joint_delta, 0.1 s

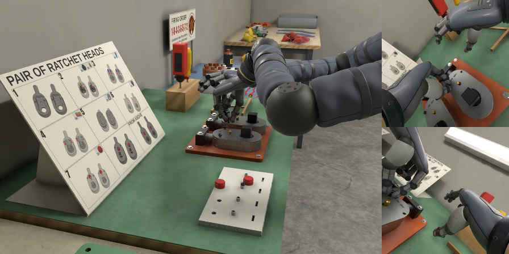R joints 39 50 -54 107 3 -19 57, 625 -139 73, 61 35 -71, 62 35 71, 87, tips 15 -4 124, 23 97 125, 6 97 125, -10 40 66, -21 39 60. L joints 72 19 -78 101 43 -80 60, 550 -26 58, 0 1 -100, -95 31 0, 1, tips 16 -38 124, 24 -54 125, 7 -54 125, -10 -41 63, -21 -39 57. Torso joints 681. Base. Camera 366 967 422, 27 -89 -37, -96 -29 0

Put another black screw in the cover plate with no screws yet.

R500500500500500500500501t500500500i500500500m500500500r500500500l500500500 L501500501502501498501499t500496499i499502500m500502499r500500500l500500500 B500500500
